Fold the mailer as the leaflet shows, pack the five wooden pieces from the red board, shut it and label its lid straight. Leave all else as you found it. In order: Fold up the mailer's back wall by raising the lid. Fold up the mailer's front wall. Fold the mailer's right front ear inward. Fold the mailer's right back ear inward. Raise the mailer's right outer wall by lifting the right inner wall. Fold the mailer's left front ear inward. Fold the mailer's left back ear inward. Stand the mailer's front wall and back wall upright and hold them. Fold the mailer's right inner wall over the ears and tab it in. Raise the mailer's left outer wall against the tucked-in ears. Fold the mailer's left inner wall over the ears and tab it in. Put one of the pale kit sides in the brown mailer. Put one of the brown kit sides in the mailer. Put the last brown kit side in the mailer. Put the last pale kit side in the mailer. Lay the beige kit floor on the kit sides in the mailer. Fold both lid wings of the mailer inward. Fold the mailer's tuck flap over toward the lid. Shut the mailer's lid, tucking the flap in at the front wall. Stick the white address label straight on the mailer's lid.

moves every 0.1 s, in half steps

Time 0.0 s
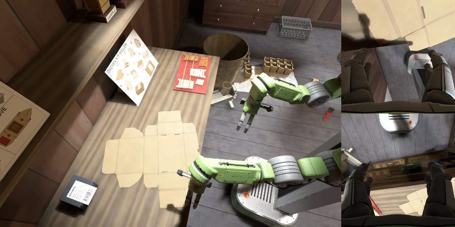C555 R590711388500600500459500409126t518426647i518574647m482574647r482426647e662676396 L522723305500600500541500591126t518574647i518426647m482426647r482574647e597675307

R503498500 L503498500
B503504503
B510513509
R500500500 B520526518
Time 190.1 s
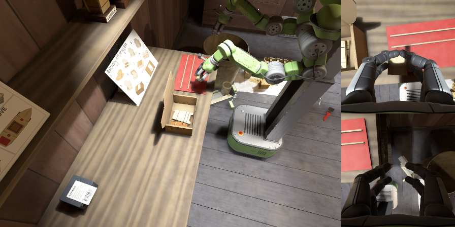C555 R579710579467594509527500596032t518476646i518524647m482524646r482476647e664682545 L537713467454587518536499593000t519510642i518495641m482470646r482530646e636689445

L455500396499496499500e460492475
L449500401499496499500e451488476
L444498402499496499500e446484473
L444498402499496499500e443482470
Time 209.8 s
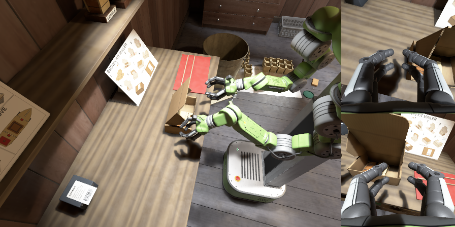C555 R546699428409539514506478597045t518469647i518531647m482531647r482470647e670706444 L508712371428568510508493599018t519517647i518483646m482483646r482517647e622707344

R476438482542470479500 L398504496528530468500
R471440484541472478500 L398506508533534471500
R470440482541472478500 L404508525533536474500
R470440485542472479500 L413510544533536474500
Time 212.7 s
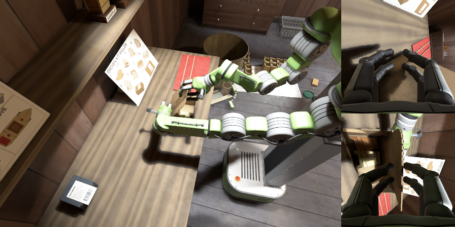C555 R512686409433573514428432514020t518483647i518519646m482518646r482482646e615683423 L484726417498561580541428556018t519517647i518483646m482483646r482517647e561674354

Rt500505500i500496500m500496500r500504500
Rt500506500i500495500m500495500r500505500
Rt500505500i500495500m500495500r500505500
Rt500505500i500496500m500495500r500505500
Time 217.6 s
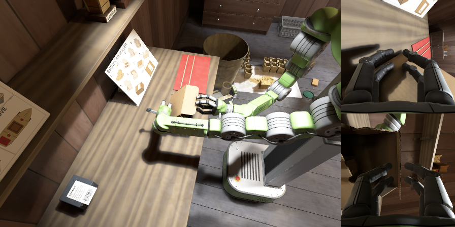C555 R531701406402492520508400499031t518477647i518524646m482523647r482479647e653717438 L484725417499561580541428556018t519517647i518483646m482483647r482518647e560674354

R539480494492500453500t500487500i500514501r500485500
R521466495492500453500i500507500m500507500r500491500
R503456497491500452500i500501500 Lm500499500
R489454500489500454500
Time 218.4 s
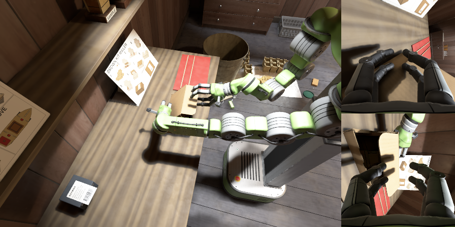C555 R526688406420558517443418511049t518467647i518533647m482533647r482467647e632701426 L484725417498561580541428556018t519517647i518483646m482483646r482517646e560674354

R461482509492500456500
R476488508495498473500
R494494503
R504498501499500499500
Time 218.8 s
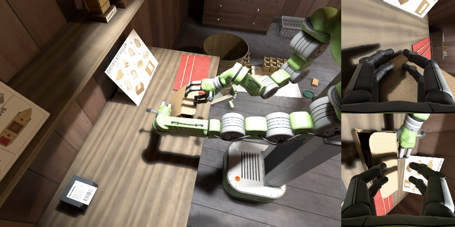C555 R521687407431571514431429513049t518467647i518533647m482533647r482467647e620691423 L484726417498561580540428556018t519517647i518483646m482483646r482517646e560674354

R506498500
hold
R500502500
R496510499500500497500
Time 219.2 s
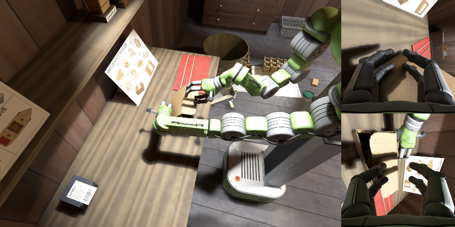C555 R521687407431571514431429514049t518467647i518533647m482533647r482467647e620691423 L484725417498561580541428556018t519517647i518483646m482483647r482517646e560674354

R491516497499500496500
R490520499498498493500
R490522499498498493500
R499528499
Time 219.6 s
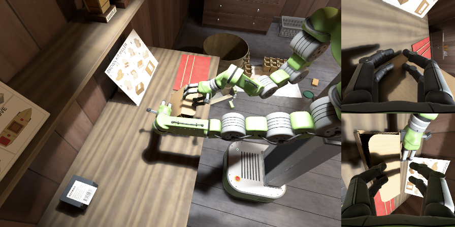C555 R519692407434574513427433514049t518468647i518533647m482533647r482467647e618691423 L484725417498561580541428556018t519517647i518483646m482483647r482517646e560674354

R507536498t500499500
R510542501
R506542500
R499544501t500498500
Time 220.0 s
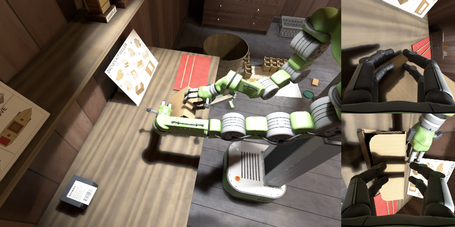C555 R520701406434574513427433514049t518467647i518533647m482533647r482468646e621695424 L484725417498561580541428556018t519517647i518483646m482483647r482517646e560674354

R492542503
R485540505
R485538505t500502500i500499500m500498500r500500501
R494536503500500508500t500504500i500494499m500494499r500505500 Lm500501500
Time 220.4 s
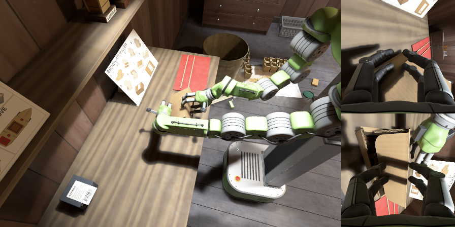C555 R517709407434574513427433514049t518467647i518532647m482532647r482468646e622698425 L484725417498561580541428556018t519517647i518483646m482482647r482517646e560674354

R508534500502500516500t500508498i500488497m500488497r500511498 Lm500501500
R516532498503500517500t500511498i500483496m500483496r500517496
R516528498503500517500t500504499i500492498m500492498r500509498
R516522498503498514500i500496499m500496499r500505499
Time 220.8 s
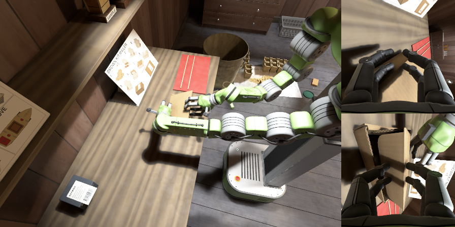C555 R519715407426566515435425513033t518475645i518524645m482525645r482475645e630704427 L484725417499561580541428556018t519517647i518483646m482483647r482517646e560674354

R513518498t500498500i500499500r500502500
R513518498500500503500i500498500
R510518498499500499500
R511514497498500487500t500499501i500498500m500499500r500502500
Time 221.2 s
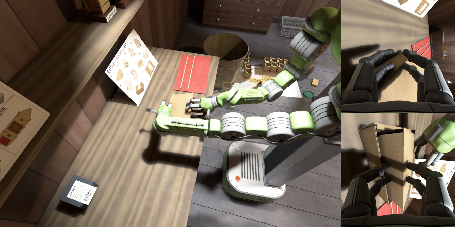C555 R522719406426566514435425512037t518473645i518526646m482526645r482474646e633706428 L484725417499561580541428556018t519517647i518483646m482483647r482517646e560674354

R513508498495500476500t500498501i500501500m500501501r500499500
R511506500494500469500t500498501i500503501m500503501r500498501
R511508500495500468500r500497501e456480488 Le497496500
R510516498495500473500
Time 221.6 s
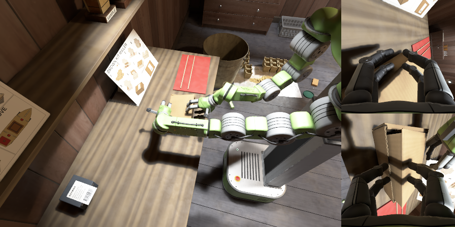C555 R524721406441580512421440515042t518472646i518530647m482530646r482472647e627702426 L484725417498561580541428556018t519517647i518483646m482483646r482517646e560674354

R511526500495500479500
R511532500497500483500
R508532500497500489500
R506524500
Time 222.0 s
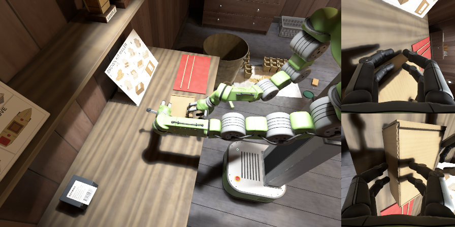C555 R526728406450586510415449516044t518471646i518531647m482530647r482472647e624701426 L484725417498561580541428556018t519517647i518483646m482483646r482517646e560674354

R503514500500500497500i500497499m500498500
hold
Ri500496499
Rm500497500
Ri500495499m500496500
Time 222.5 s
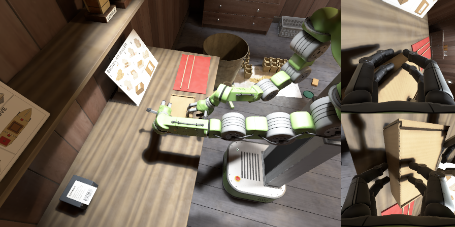C555 R526729406450586510415449516043t518471646i518531646m482531647r482472647e624701426 L484725417498561580541428556018t519517647i518483646m482483646r482517646e560674354

Ri500495500 Lm500499500
Ri500494500m500496500
R503498500499500499500t500502500i500496500r500503500 L503490500t500502500i500498500m500498500r500502500
R501472501496506499500t500504500i500494500m500494500r500505500 L501450493m500498500
R501442504490516499500r500505500 L501410482497500503500
R502432507482530496500t500501500i500498500m500498500r500501500 L499410455489504514500e510488484
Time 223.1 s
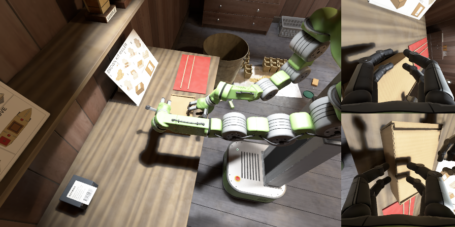C555 R526723406451587509416451523035t518475646i518526647m482526647r482475647e623699426 L484716415498561579541428557021t519519647i518481646m482481647r482519646e562672353

R506446511476540496500t500504499i500493498m500493498r500507498 L496438429479510527500
R506456517473544496500t500502500i500498500m500498500r500501500 L491468414474514536500
R506462523472544495500t500504499i500494498m500494498r500507498 L490490410471516539500
R505464527472546495500t500509498i500487496m500487496r500513496e485476510 L490498410467516540500
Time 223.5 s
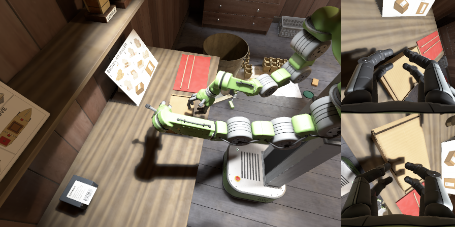C555 R527713409457590506427461556028t518478646i518522646m482522646r482479646e620691427 L481708398488572568561451563022t519519647i518481646m482481647r482519646e565674347

R506470531473546496500t500499501i500501501m500501501r500498501e489482512 L491500408467516540500
R509474534473544496500 L491498408467516540500
R511476538472544495500 L491498408468516542500
R511480541472546495500 L491498408468516542500
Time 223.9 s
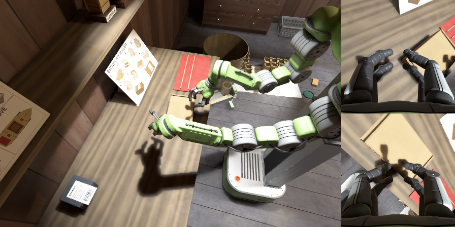C555 R528708416461592501450478584028t518477647i518522647m482522647r482479647e619687430 L478708377471580552578488562022t519519647i518481646m482481647r482519646e570680342

R511482541473546496500 L493500410467516540500
R511484541473544496500 L491500408467514540500
R509482539473544496500 L490502410468514542500
R509482539473546496500e503490520 L490502410468514542500e517526488
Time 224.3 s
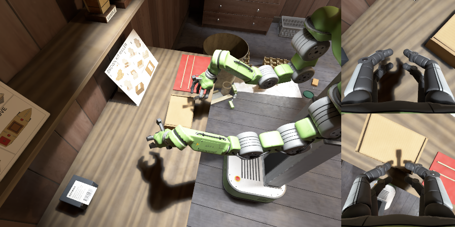C555 R530704424463593495480498598030t518477647i518523647m482523647r482477647e620683434 L475708357451579538582526551022t519519647i518481646m482481647r482519646e577688337

R511482541473546496500 L491500408468514542500
R511484541472544495500 L492500407468516542500
R511484538473540496500 L492502407468516542500
R508490524484526499500 L491502408468514542500
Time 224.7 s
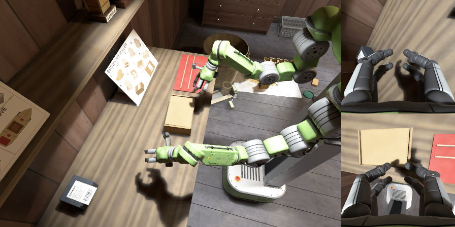C555 R532700432463592488513519597030t518477647i518523647m482523647r482477647e622681438 L472709336432568527574560531022t519519647i518481646m482481647r482519646e584695332

L491502408468514542500
L490504407468516542500
L488504405467516543500
L490502407467514543500
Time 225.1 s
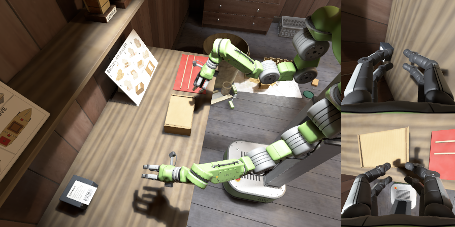C555 R532700433462592487517520596030t518477647i518523647m482523647r482477647e623681439 L468709316417551522553584507022t519519647i518481646m482481647r482519646e590701326

L491502414468512539500
L496500446479508524500
Re497498500 L501498482e497512492
hold
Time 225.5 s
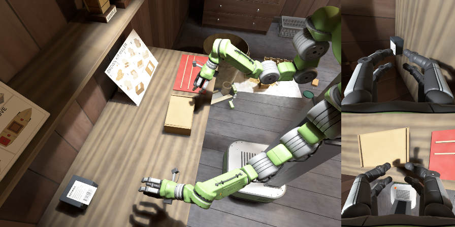C555 R532700433463592487517520596030t518477647i518523647m482523647r482477647e623680439 L467709303410538521537593491022t519519647i518481646m482481647r482519646e591704322

hold
hold
hold
L501498501
L500496503
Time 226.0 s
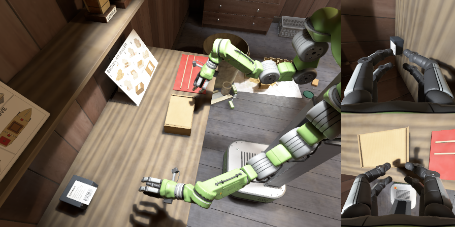C555 R532700433463592487517520596030t518477647i518523647m482523647r482477647e623680439 L467709304410538521537593491022t519519647i518481646m482481647r482519646e591705322

L501496504
hold
hold
hold
B502502499
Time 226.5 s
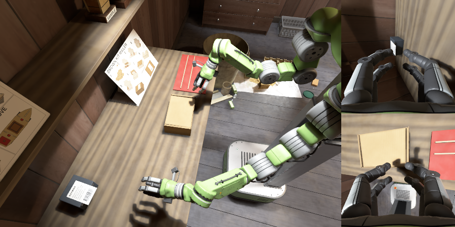C555 R532700433463592487517520596030t518477647i518523647m482523647r482477647e623680439 L467709304410538521537593491022t519519647i518481646m482481647r482519646e591705322

B508510497
B516522494
B524533492
R493502490 B530541490
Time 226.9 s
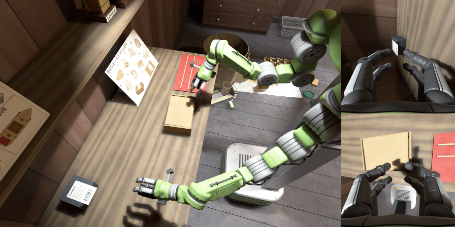C555 R526700430462592487519521596030t518477647i518523647m482523647r482477647e616680433 L459708302410537522536593490022t519519647i518481646m482481647r482519646e583705316

B535547488
B537550487
B537549487
B534546488
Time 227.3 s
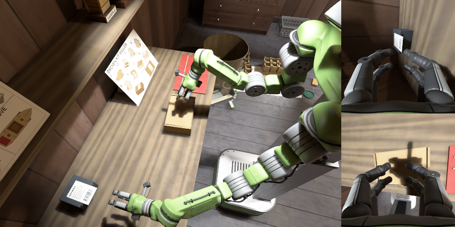C555 R507700416462592490522520595030t518477647i518523647m482523647r482477647e598680417 L435710290411538526537593490022t519519647i518481646m482481647r482519646e561705302

B529540490
B523531492
B516521494
B507510497
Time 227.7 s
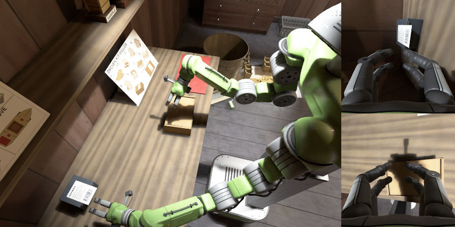C555 R495700408462592491525520595030t518477647i518523647m482523647r482477647e587680407 L419710284412538528536593489022t519519647i518481646m482481647r482519646e546705293

hold
hold
hold
hold
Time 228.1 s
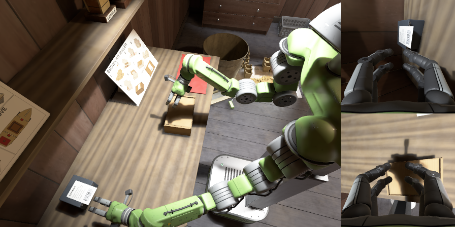C555 R496700409461592490525521595030t518477647i518523647m482523647r482477647e586680407 L421708286412537528536593488022t519519647i518481646m482481647r482519646e546705293

hold
hold
hold
hold
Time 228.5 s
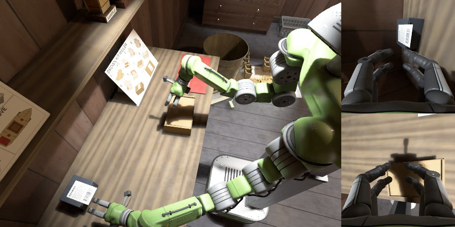C555 R495700408462592491525520595030t518477647i518523647m482523647r482477647e586680407 L419710285412538528536593489022t519519647i518481646m482481647r482519646e545705292

hold
L492524520503500511500e509500511
L478552537508502524500e510510515
L474568544509502528500
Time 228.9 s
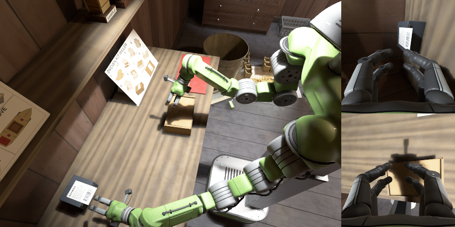C555 R495700409461592490525520595030t518477647i518523647m482523647r482477647e586680407 L417714289409530530528595491022t519519647i518481646m482481647r482519646e547705294

L471566544508500527500
L467558540
L465550539
L468528530
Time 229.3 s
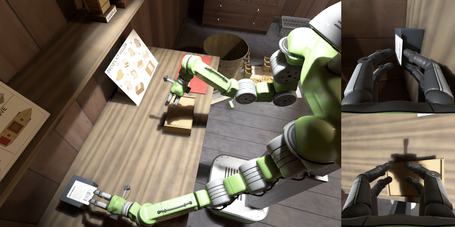C555 R495700408462592490525520595030t518477647i518523647m482523647r482477647e586680407 L410726297407518531517598494022t519519647i518481646m482481647r482519646e543707297

L475510517
L487500507
L500498503501500501500
L504498501
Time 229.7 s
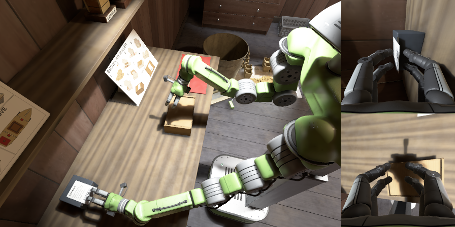C555 R495700408462592490525520595030t518477647i518523647m482523647r482477647e586680407 L406728300406517531516598494022t519519647i518481646m482481647r482519646e539705297

Lt500497500i500502500m500503500r500498500
Lt500495500i500505500m500505500r500496500
Lt500495500
Lt500495500i500505500m500505500r500496500
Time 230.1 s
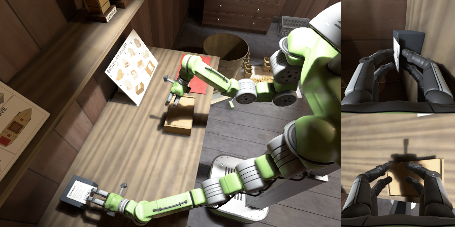C555 R495700408462592490525520595030t518477647i518523647m482523647r482477647e586680407 L406728300406517531516599495014t519514647i518485646m482485647r482516646e539705297

Lt500495500i500505500m500505500r500496500
Lt500495500i500505500m500505500r500496500
Lt500495500i500505500m500505500r500496500
Lt500495500i500505500m500505500r500496500
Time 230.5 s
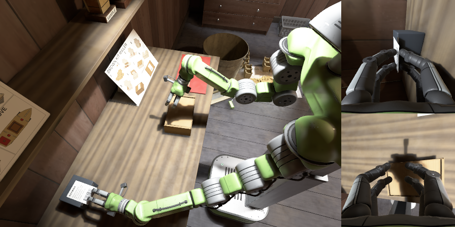C555 R495700408462592490525520595030t518477647i518523647m482523647r482477647e586680407 L406728300406517531516599495002t519508647i518490647m482490647r482512646e539705297

Lt500496500i500505500m500505500r500496500
Li500505500m500505500r500496500
Li500500499m500501499r500496500
Lt500498499i500500499m500500499r500496500
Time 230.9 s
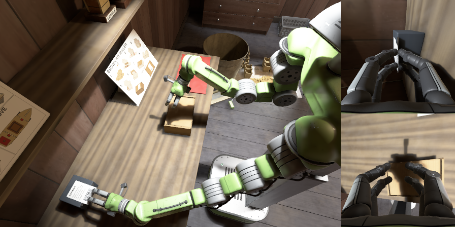C555 R495700408462592490525520595030t518477647i518523647m482523647r482477647e586680407 L406728299406517531516599495000t519507648i518492647m482493647r482508646e539705297

Lt500493497i500509496m500509496r500494497
Lt500489494i500518492m500518492r500489494
L503496500t500485493i500523489m500524488r500483491
L510486498t500485492m500522489
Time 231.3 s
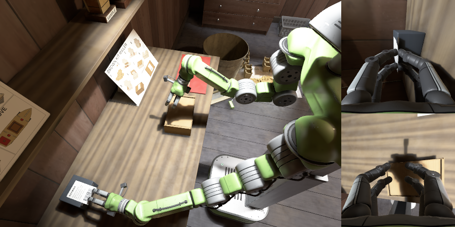C555 R495700409462592490525520595030t518477647i518523647m482523647r482477647e586680407 L406728300406517531516599495000t519505647i518494646m482494646r482507646e539705297

L518474495i500520490
L523468494m500519490r500482491
L521462495t500486493
L518464498
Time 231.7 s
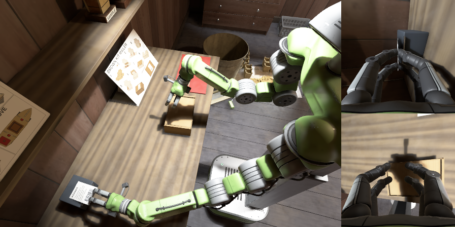C555 R495700408462592490525520595030t518477647i518523647m482523647r482477647e586680407 L409722298406517531516599495000t519505647i518494646m482496646r482507646e543706297

L514468497
L510480498
hold
hold
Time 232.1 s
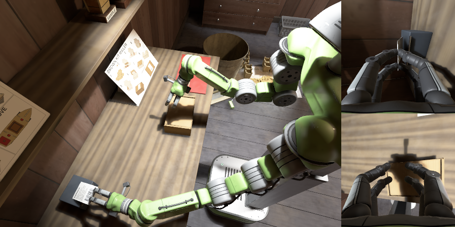C555 R495700409462592490525520595030t518477647i518523647m482523647r482477647e586680407 L411718298406517531516598495000t519505647i518494646m482496646r482507646e545707297

hold
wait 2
L501496499
hold
hold
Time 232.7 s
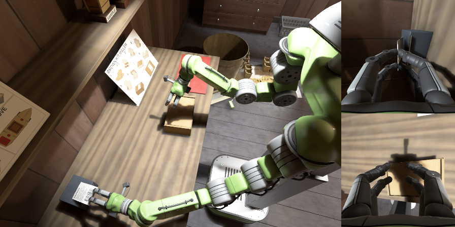C555 R495700409462592490525520595030t518477647i518523647m482523647r482477647e586680407 L411718297406517531516599495000t519505647i518494646m482496646r482507646e545707297

hold
R470494496499500496500 L530462504499500499500
R436492494498500493500 L555428509
R422488494497500492500 L564428534499498499500
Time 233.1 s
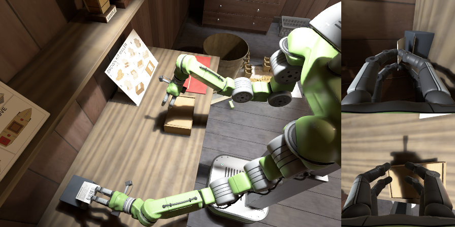C555 R488699408465593490525520595030t518477647i518523647m482523647r482477647e579677407 L417711298407518531517598494000t519505647i518494646m482496646r482507646e550708298

R422490494496500493500e412468507 L562448568
R423488493496500493500e415464505 L554470591500500497500e550516537
R423488493498500493500 L547484604e543516536
R423488493498500493500 L542494607500500500500e539514532
